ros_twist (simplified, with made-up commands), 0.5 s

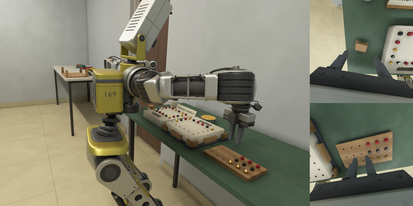R 395 -298 87, 0 1 -100, 19 -98 -1, 23. L 303 436 109, 0 0 -100, 0 -100 0, 76. Base. Camera -187 -879 429, 35 90 -27, 93 -35 5

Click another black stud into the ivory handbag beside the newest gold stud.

right_twist: {linear: {x: -0.010, y: -0.059, z: -0.099}, angular: {x: 0.00, y: 0.00, z: 0.00}}
right_gripper: {position: 0.023}
left_twist: {linear: {x: 0.000, y: 0.000, z: 0.000}, angular: {x: 0.00, y: 0.00, z: 0.00}}
left_gripper: {position: 0.076}
cmd_vel: {linear: {x: 0.000, y: 0.000}, angular: {z: 0.000}}
